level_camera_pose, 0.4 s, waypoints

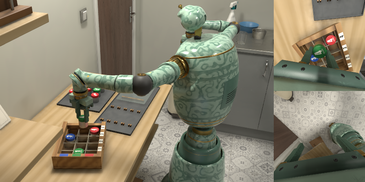R 366 829 2059, 0 100 0, 72 0 -70, 110. L -252 841 1261, 0 100 0, 79 0 -61, 43. Base. Camera 1820, 0 48 88, 100 -1 0
R592707765500600500572500430110 L437710565500600500579500439043 B500500500

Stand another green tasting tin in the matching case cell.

L437710564500600500578500438033
